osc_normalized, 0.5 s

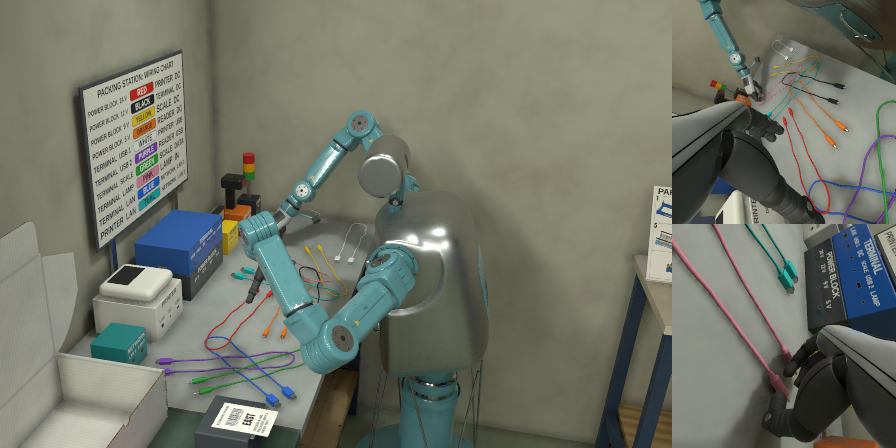R 577 -271 8, 31 -21 -93, 56 83 0, 12, tips 17 27 106, 17 66 108, 6 43 74. L 425 332 199, 26 0 -97, -1 100 0, 96, tips 15 12 123, 21 -106 124, 4 -106 125. Base. Camera 3 1690 974, 16 -90 -40, -98 -19 4

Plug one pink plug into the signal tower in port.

[-0.020, -0.027, -0.052, 0.000, 0.000, 0.000, 0.73, 0.000, 0.000, 0.000, 0.000, 0.000, 0.000, 0.000, 0.000, 0.000, 0.000, 0.000, 0.000, 0.000, 0.000, 0.000, -1.00, 0.000, 0.000, 0.000, 0.000, 0.000, 0.000, 0.000, 0.000, 0.000, 0.000, 0.000, 0.000]
